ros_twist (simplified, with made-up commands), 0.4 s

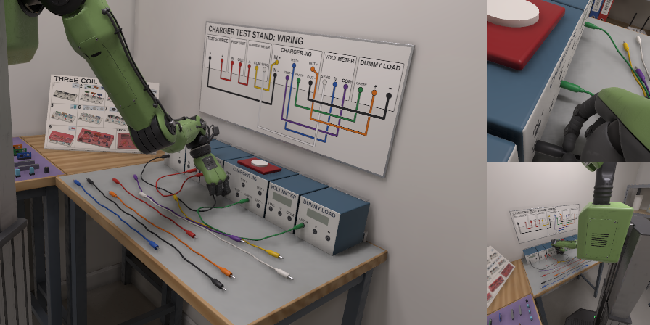R 407 -478 22, 33 -9 -94, -74 -64 -19, 0, tips 18 37 107, 22 53 108, 7 45 63, -10 43 56. Base. Camera -828 -574 536, 95 2 -31, 6 -99 11

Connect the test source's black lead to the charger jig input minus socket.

twist: {linear: {x: 0.000, y: 0.000, z: 0.000}, angular: {x: 0.00, y: 0.00, z: 0.00}}
gripper: {position: 0.006}
thumb: {thumb_x: -0.002, thumb_y: -0.036, thumb_z: 0.011}
index: {index_x: -0.006, index_y: 0.042, index_z: 0.010}
middle: {middle_x: -0.001, middle_y: -0.003, middle_z: 0.025}
ring: {ring_x: 0.000, ring_y: -0.007, ring_z: 0.021}
cmd_vel: {linear: {x: 0.000, y: 0.000}, angular: {z: 0.000}}
